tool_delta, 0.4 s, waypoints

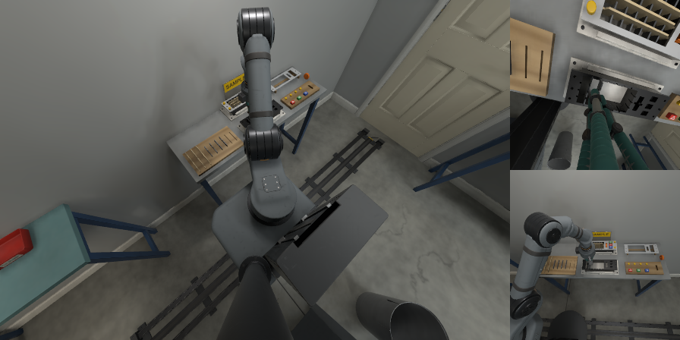R -14 729 668, 0 100 0, -19 0 98, 7. Base. Camera 799, 0 91 42, 100 0 0

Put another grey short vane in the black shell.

R500500510500500500493
